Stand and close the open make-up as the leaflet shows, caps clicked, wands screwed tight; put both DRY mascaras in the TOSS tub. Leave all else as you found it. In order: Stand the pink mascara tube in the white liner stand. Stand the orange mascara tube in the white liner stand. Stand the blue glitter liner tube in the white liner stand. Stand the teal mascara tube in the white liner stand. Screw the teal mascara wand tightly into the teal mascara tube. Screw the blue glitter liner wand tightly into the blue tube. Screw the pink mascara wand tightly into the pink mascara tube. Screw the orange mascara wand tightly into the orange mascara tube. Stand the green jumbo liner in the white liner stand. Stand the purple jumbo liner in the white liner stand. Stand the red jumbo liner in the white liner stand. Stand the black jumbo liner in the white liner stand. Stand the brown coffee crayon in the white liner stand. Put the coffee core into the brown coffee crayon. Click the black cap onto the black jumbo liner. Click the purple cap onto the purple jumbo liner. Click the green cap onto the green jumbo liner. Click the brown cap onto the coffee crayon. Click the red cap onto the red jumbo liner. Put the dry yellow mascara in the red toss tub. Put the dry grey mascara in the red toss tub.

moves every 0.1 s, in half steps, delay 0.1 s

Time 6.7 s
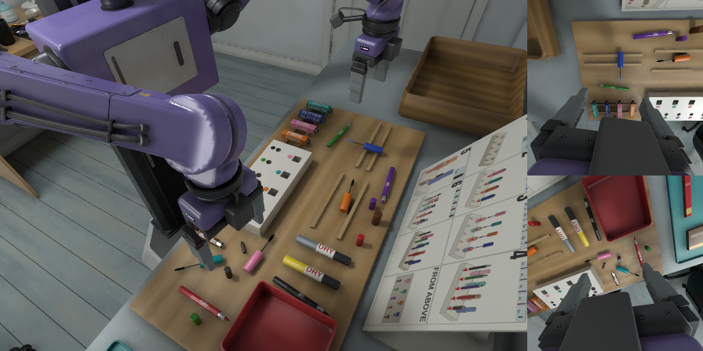C548 R478608315500600500433500425094e397533327 L548607410500600500434500425094e516534485

L476522511509496511460
L454546520519492526460
L423578534531486543460
L402594545540482554476e526524447
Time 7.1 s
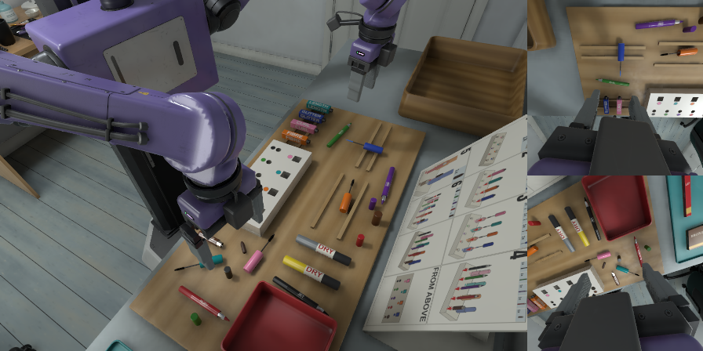C548 R478608315500600500433500425094e397533327 L544612411492600506436499423053e516534483

L389604549545480560500e532536440
L387604550547480561500
L402588542540482554500
L423568532531486543500
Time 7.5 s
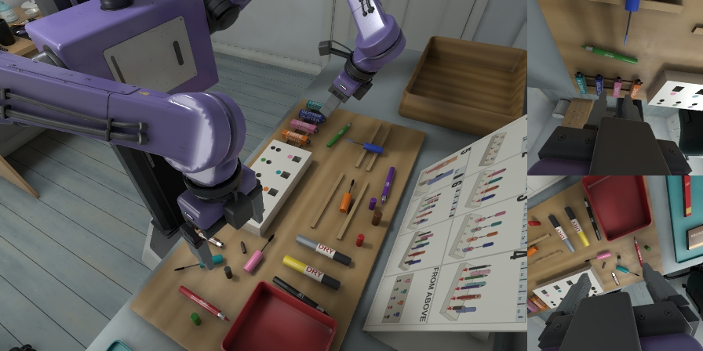C548 R478608315500600500433500425094e397533327 L526628419459587526445499417030e521538474

L452540521519492526500
L476520511
L492506503503498506500
hold
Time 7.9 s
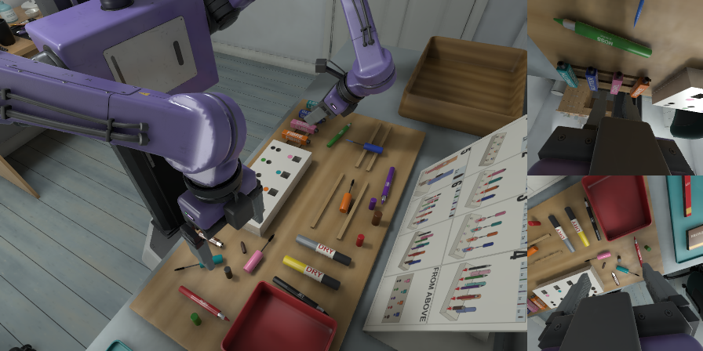C548 R478608315500600500433500425094e397533327 L518635422445577533449500414030e524543468

hold
L500500500
L500512500
L500534500499498499500
L500550500
